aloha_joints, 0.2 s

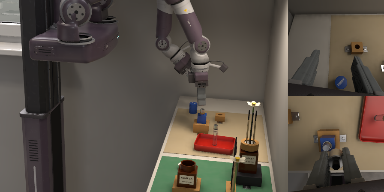R joints -20 54 24 74 -1 23 -167, 504 -28 984, 9 2 -100, 14 -99 -1, 26. L joints 1 27 69 85 1 -48 168, 487 196 1003, 74 2 -67, -12 -98 -16, 60. Torso joints 912. Base. Camera 571 -1777 1596, -15 93 -33, 99 17 2
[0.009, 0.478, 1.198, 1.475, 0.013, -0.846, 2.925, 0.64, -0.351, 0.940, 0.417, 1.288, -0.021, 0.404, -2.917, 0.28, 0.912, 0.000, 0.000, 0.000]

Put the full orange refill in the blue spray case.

[0.008, 0.478, 1.198, 1.476, 0.013, -0.847, 2.926, 0.64, -0.385, 1.061, 0.344, 1.157, 0.004, 0.562, -2.939, 0.00, 0.912, 0.000, 0.000, 0.000]
